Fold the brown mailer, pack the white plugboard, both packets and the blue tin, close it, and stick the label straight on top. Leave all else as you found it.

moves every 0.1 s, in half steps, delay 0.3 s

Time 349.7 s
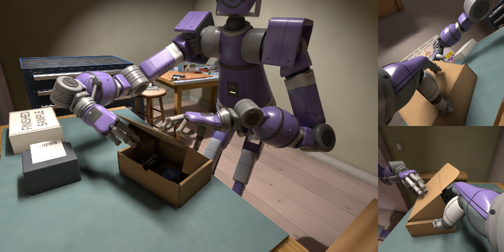C523 R463575394560576524553484416047t515516624i524577625m506578625r490541565e451549467 L498577395441579483581559498096t515509623i523396625m506393625r490460566e613579416

R444482498488510515500
R430488528489512509500
R424486551490514506500
R437480564489516505500
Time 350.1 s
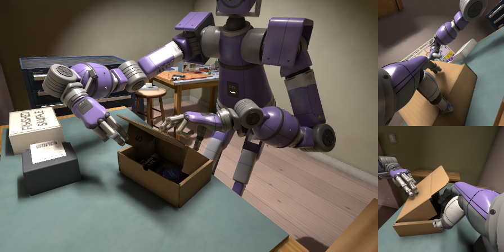C523 R455570389551585514550484415047t515516624i524577625m506578625r490541565e449544465 L498577395441579483581559498096t515509623i523396625m507393625r490460566e613579416

R460466568487516501500
R490448573485518498500
R506432551481526500500
R512420500475540506500e491508575
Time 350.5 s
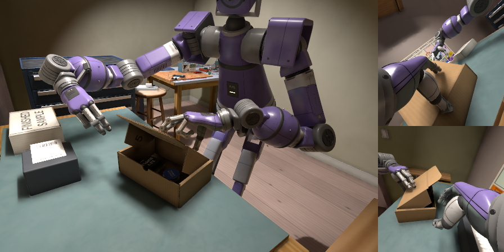C523 R442567399549587503542479412047t515516624i524577625m506578625r490541565e444546476 L498577395441579483581559498096t515509623i523396625m506394625r490460566e613579416

R510412456472550508500e496502543
R510410441471552511500 Lt500503500
R515420438471550511500
R525434432471548511500 Lt500503500
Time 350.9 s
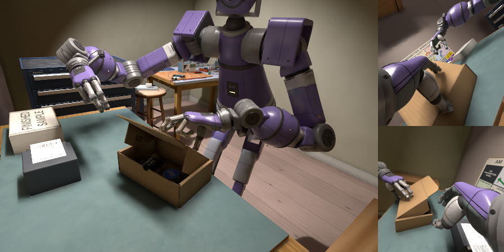C523 R443550402542587475518464408047t515516624i524577625m506578625r490541565e441549496 L498577395441579483581559498096t515509623i523396625m506394625r490460566e613579416

R539456423473546510500
R553476416477540508500
R564490411478536507500
R569496411481534507500
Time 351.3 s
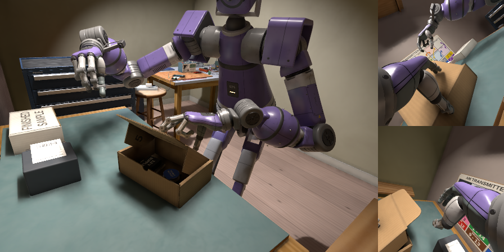C523 R447536387521582447491448415047t515516624i524577625m506578625r490541565e442551494 L498577395441579483581559498096t515512623i523396625m506394625r490460566e613579416

R572504416485528507500 L500500500
R579512423490516504500
R582522428497508502500
R586528433
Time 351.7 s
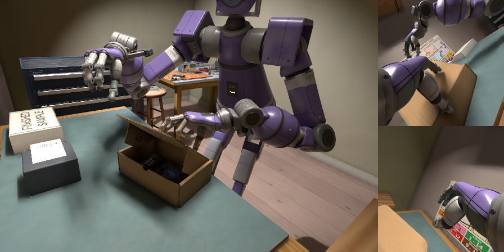C523 R460534369504574433475436427047t515516624i524577625m506578625r490541565e453560477 L498577395441579483581559498096t515512623i523396625m506394625r490460566e613579416

R569522449e544508453
R536512475
Lm499500500
hold
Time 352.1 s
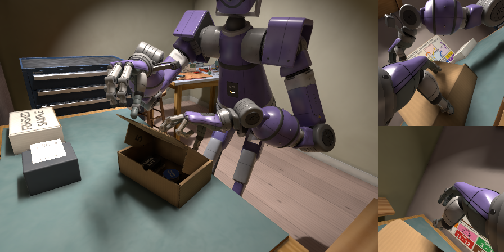C523 R476539355501574432473435429047t515516624i524577625m506578625r490541565e466564464 L498577395441579483581559498096t516512623i523396625m506394625r490460566e613579416

hold
hold
hold
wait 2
R500512500 Lm500500501
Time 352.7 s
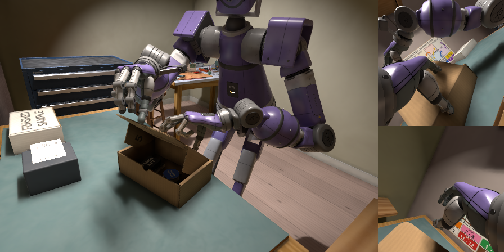C523 R477539355501573432473435429047t515516624i524577625m506578625r490541565e466564463 L498577395441579483581559498096t516512623i523396625m506394625r490460566e613579416

R501524502
R501532502503502498500 Lm501500500
R500534500505502497500
R499534498507500493500
R498536497509500492500
R497544495513500491500
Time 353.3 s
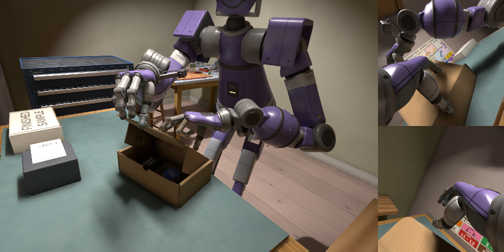C523 R477544355501574433472436428047t515516624i524577625m506578625r490541565e467566465 L498577395441579483581559498096t516512623i523396625m506393626r490460566e613579416

R496552493517500489500t500495501
R497558495521500484500
R499564498524500482500t500490501e488490500 Lt497499501
R505568504529500479500t501486501e478482500
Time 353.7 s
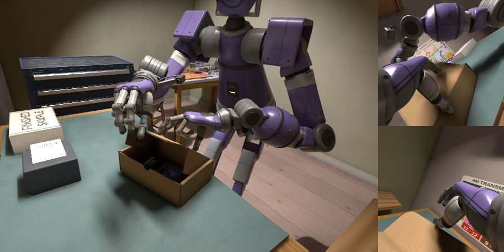C523 R477550354505578438469442425042t515520624i524577625m506578625r490541565e468567465 L498577395442579483581559498096t517513623i523396625m507393625r490460566e613579416

R508570509533500474500t502482501e483484496 Lt494496501
R515566516537500472500t503479502 Lt493494501
R522564524538500471500t503474502 Lt490491502
R529558531537500472500t504469502 Lt488489503
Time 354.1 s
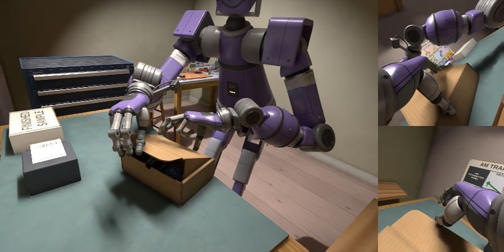C523 R476563354516587453462462416034t513529622i524577625m506578625r490541565e465563464 L498577396442580483581559499096t520517621i523396625m507393625r490460566e613579417

R534550535535498473500t504465502e498496497 Lt487487504
R522528524523500483500t505469500e492494498 Lt486486503
R508510509t503481499e494494499 Lt486487502
Rt503490499 Lt487489501m499502500
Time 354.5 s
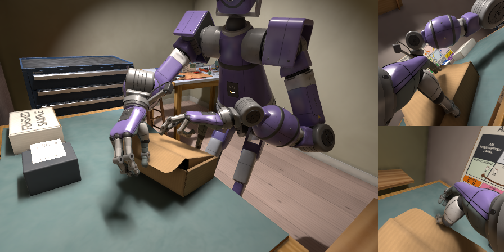C523 R480575360534591476457492410044t514519624i524577625m506578625r490541565e465563463 L499577396443580484582558500096t522517621i523396625m507393625r490460566e613580417

Rt502497499 Lt489492500
Rt501503500 Lt493495500
Rt500505500 Lt494496500
Rt500506500 Lt497497500
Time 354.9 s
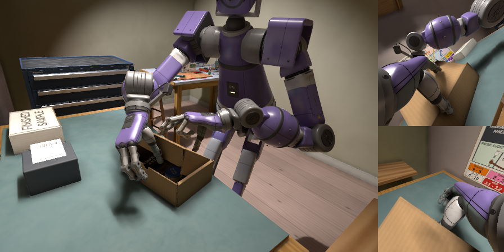C523 R482577362538591482457500410064t517499624i524577625m506578625r490541565e464562462 L498577396442580483581559499096t511511622i523396625m506394625r490460566e613579417

Rt500507500 Lt499497500
Rt500506500 Lt500497500
Rt500505500 Lt500497500
Rt500504500 Lt500498500
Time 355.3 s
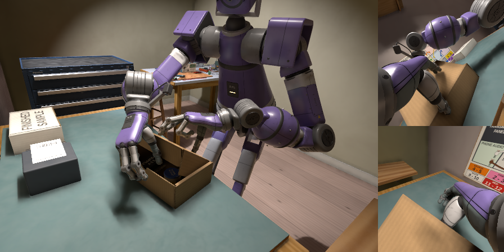C523 R482577362538591482457500410055t516508624i524577625m506578625r490541565e464562462 L498577396442580483581559499096t509510622i523396625m506394625r490460566e613579417

Lt500498500
Rt500501500 Lt501498501
Lt504498501
Lt502498500
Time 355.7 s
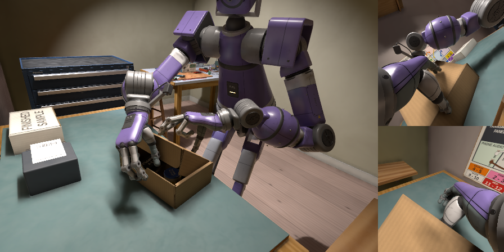C523 R482577362538591482457500410047t515516624i524577625m506578625r490541565e464562462 L498577395442579483581559499096t511510622i523396625m506394625r490460566e613579417

Rt501498500 Lt505498500
Lt500498500
Rt500497500 Lt502498501
hold
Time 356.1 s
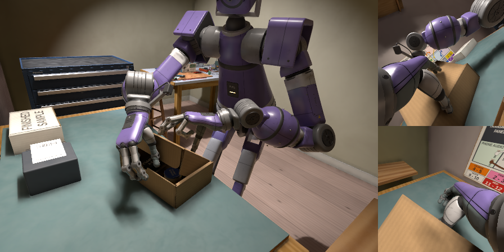C523 R482577362538591482457500410045t515518624i524577625m506578625r490541565e464562462 L498577395442579483581559498096t514510622i523396625m506394625r490460566e613579416

Rt500496500 Lt498498501
hold
R498500504502500499500t500496500 L498502501500506493500
R495500508505500497500 L499506503501512483500
R492500505506500494500t500496500 L497510502502512477500t497499500
R491502501507500493500t500495500 L493514500503504475500
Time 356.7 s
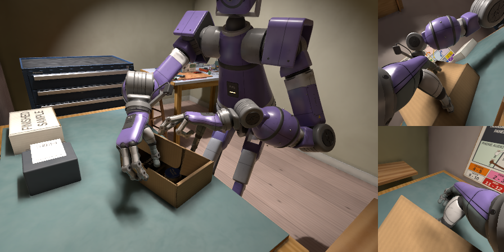C523 R482578362538591482457500410045t515517624i524577625m506578625r490541565e464562462 L498577395442580483581559498096t516509623i523396625m506394625r490460566e613579415

R492502495507500493500 L490514499502500473500t498499500m501503502
R493500493507500493500 L489516498500498474500t502500500
R491500489 L491518496500496474500t498499500m501504503
R489498486502500499500t501494501 L491520496501496471500t498499500m501505502
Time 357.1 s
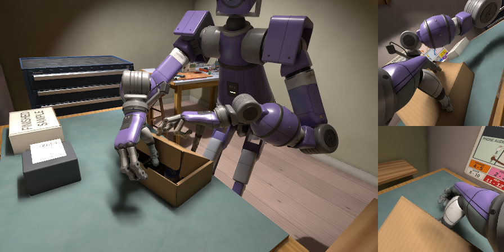C523 R481578363541590486457505410045t515517624i524577625m506578625r490541565e464561462 L498578396451586487587549494096t515508623i523396625m505391624r490460566e610577409

R485498484 L489522498502496470500t496499500
R484496482t502493501 L489522498501496468500m502506502
R484498482 L492518498502498473500t497499500
R486498483t500501499 L494514499501500480500t500499500m502506501
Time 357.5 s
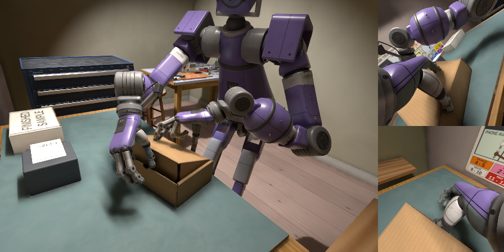C523 R479578360544589489458510410045t514518624i524577625m506578625r490541565e464558458 L497580396467593485594533496096t516509623i523396625m505391625r490460566e599577404

R490500488t500504499 L497512499500500486500t497498500
Lt498498500i501498499
Lt502499500i501498499
Lt497498500i501497499m502505501
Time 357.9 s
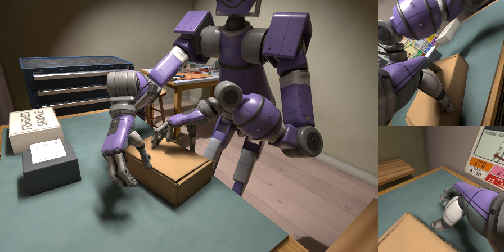C523 R476578357544589489458510410050t515513625i524577625m506578625r490541565e464556456 L496582395481597485598519498096t515510622i523396625m506393626r490460566e592576401

Lt497498500
Lt501499501
R500494500t499503500i499497500m500497500 L501502502t499501501i500504501m501506500
R503466505t499505500i499495500m500495500 L502478503t499502501i500511502m500510500
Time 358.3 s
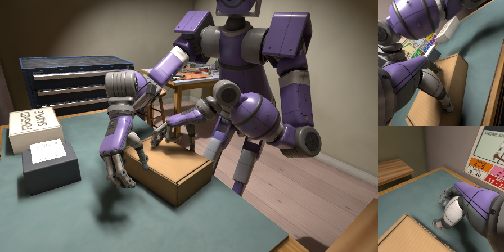C523 R476578356544589489458510410047t516515624i524577625m506578625r490541565e464556456 L496582395482597485598518498096t515509622i524394624m506393625r490460566e592576401

R500440512499502503500 L507452503t499503500i500513501m500512500
R487438527494508513500t500504500i500496500m500495500 L513438491503502498500i500513500m499512500
R468458547489516524500t500503500i500497500 L523446476506502498500i500511500m500512500
R445482566482524535500t500503500 L533464451509504499500i500512500m500512500
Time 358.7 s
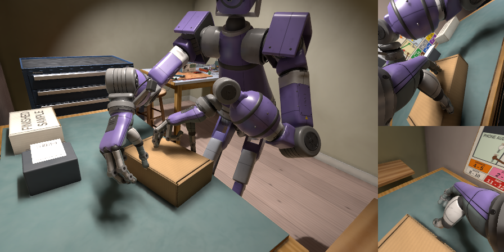C523 R476574357544589489458510410041t515519624i523574625m506574625r490541565e464555456 L496579395484598485599516498095t515511623i524401626m507400625r490460566e591576400

R427494580477528546500 L542480428512506500500i500512500m500512500
R419502585476532551500t501507499i500496499m500496499r500500498 L551488413514506500500i500511500m500512500e546476480
R419506585475532549500t500501500i501500500m500499500r500500501 L553492409515506502500i500512500m500512500
R416508587474534552500t500505499i500497500m500497499r500500499 L555494403517506501500t500490503i500501500m500501500
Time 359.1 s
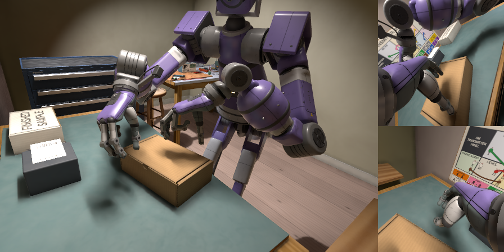C523 R465566370518594472444487418033t515522624i523570625m506570625r490541565e456559469 L503569386484598492599516496080t515512623i524418625m507417625r490460566e593569393

R417508586474534552500t500498501i500502501m500502501r500500501e492526607 L553494404516508499500t500482503i499503499m500502499r500500498
R418508583474534552500e500520600 L552492407514508500500t500491501i500503500m500504500r501500500
R417512582476532551500e508518594 L548492415512506500500t500492499m500505500r500500501
R416516577476530548500t500499500e514514586 L529496448507502500500t500495498m500504500r500500501
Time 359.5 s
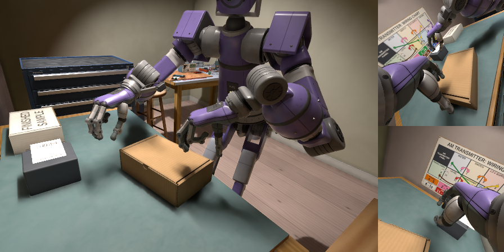C523 R446567387476586456438451439027t515526624i524568625m506568625r490541565e453565491 L514568368483599504598517493064t515504625i524426625m507424625r490460566e601564388

R415530568480528543500e517510572 Lt500491499
R413558546488518529500e512506549 L500500500t500488500
R418574524495508515500e507502529 Lt500486500
R449554509e502502511 Lt500486500
